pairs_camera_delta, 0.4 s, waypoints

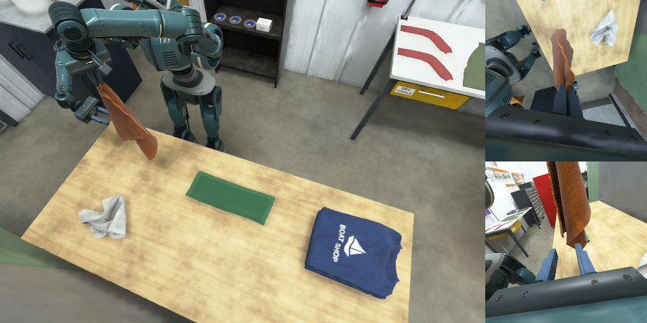R -594 -190 1064, 92 40 3, -35 84 -42, 34. L -440 -244 726, -24 32 91, -77 51 -38, 3. Base. Camera 1936, -3 -47 -88

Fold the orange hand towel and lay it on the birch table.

R: position x=+55 y=-1 z=+0 rotation rx=+0.5 ry=-0.9 rz=+1.4 grip=-3 | L: position x=+0 y=+0 z=+0 rotation rx=+0.0 ry=+0.0 rz=+0.1 grip=-3 | base forward=+0 left=+0 turn_left=+0.0
